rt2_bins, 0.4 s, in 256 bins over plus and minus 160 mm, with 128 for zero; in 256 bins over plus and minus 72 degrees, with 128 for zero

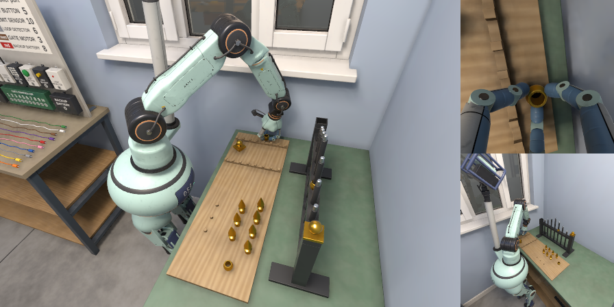R 315 395 33, -23 20 -95, 62 79 2, 24, tips 0 -20 146, 17 10 146, -18 10 146. Base. Camera 488 -555 787, -27 70 -67, 95 32 -5

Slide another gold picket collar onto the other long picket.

0 128 128 129 128 128 128 238 128 128 128 128 128 128 128 128 128 128 128 128
